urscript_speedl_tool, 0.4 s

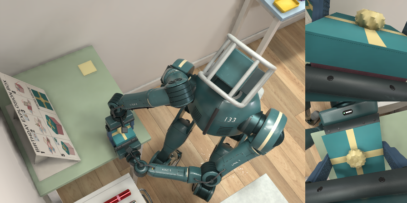R -14 1388 646, 8 99 -14, -85 0 -52, 95. L -31 1437 671, -52 3 85, 85 0 53, 78. Base. Camera 2285, 8 86 50, 100 -9 0

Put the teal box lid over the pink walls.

speedl(in_tool([0.000, -0.001, 0.001, 0.00, 0.00, 0.00]), a=5) # right
rq_move(48) # right
speedl(in_tool([0.000, 0.000, 0.000, 0.00, -0.01, 0.00]), a=5) # left
rq_move(1) # left
set_base([0.000, 0.000, 0.000])
